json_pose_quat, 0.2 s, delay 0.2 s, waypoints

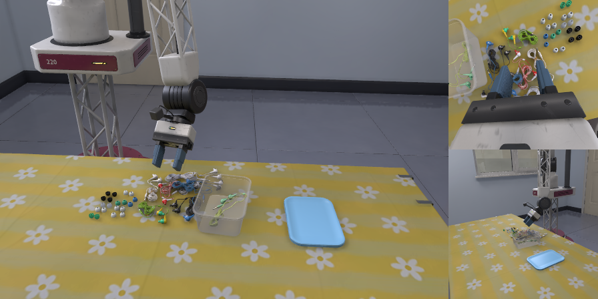R 542 390 78, 69 -17 -70, -24 -97 0, 45. Camera 1315 558 558, -87 -3 -49, -4 100 2
{"arm": {"position": [0.542, 0.390, 0.078], "rotation": [0.048, 0.915, -0.111, 0.385], "gripper": 0.045}}

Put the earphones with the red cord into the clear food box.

{"arm": {"position": [0.562, 0.384, 0.032], "rotation": [0.047, 0.915, -0.110, 0.386], "gripper": 0.027}}
